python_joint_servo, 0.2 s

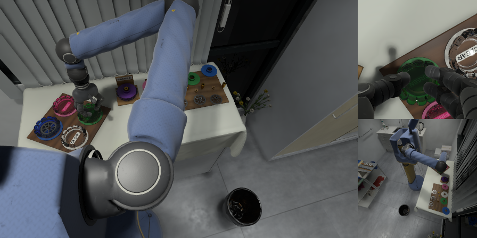R joints 97 21 -111 120 -67 -2 66, 576 16 1014, -3 7 -100, -50 86 7, 22, tips 0 -23 176, 15 22 178, -15 22 178. Torso joints 858. Base. Camera -48 -267 1908, 50 -14 -86, -16 -99 7
arm.servo_j([1.687, 0.374, -1.929, 2.094, -1.177, -0.043, 1.160])
arm.gripper.move(0.022)
arm.move_thumb(0.000, -0.023, 0.176)
arm.move_index(0.015, 0.022, 0.178)
arm.move_middle(-0.015, 0.022, 0.178)
torso.move(0.858)
base.move(0.000, 0.000, 0.000)

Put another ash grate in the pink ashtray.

arm.servo_j([1.707, 0.497, -1.962, 2.130, -1.175, -0.040, 1.077])
arm.move_index(0.015, 0.021, 0.178)
arm.move_middle(-0.015, 0.021, 0.178)
torso.move(0.856)
